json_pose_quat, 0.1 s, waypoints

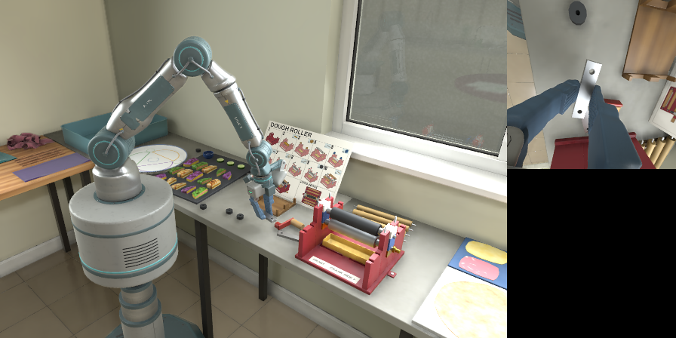R -224 -457 65, 1 -17 -99, 9 -98 17, 21. Base. Camera -1252 244 838, 77 -48 -43, -53 -85 0
{"arm": {"position": [-0.224, -0.457, 0.065], "rotation": [0.083, 0.995, 0.046, 0.001], "gripper": 0.021}, "base": [0.000, 0.000, 0.000]}

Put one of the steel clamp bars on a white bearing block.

{"arm": {"position": [-0.250, -0.473, 0.135], "rotation": [0.067, 0.981, 0.180, 0.006], "gripper": 0.010}, "base": [0.001, 0.000, 0.000]}
